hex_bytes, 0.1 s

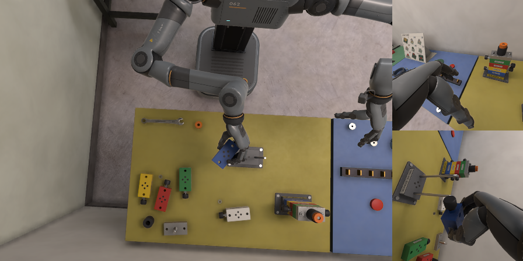R 106 906 9, -46 69 -55, 77 1 -64, 43, tips 17 19 124, 26 78 125, 6 79 125, -15 70 121. L 509 852 83, -31 92 -23, -67 -4 74, 96, tips 17 13 122, 29 -106 123, 6 -107 125, -18 -107 121. Base. Camera 1126, 0 100 9, 100 0 0

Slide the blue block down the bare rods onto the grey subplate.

80F85A7C28AE80C899B60800800800800800800800800800800800800800800800800800800000800800800800800800800800800800800800800800800
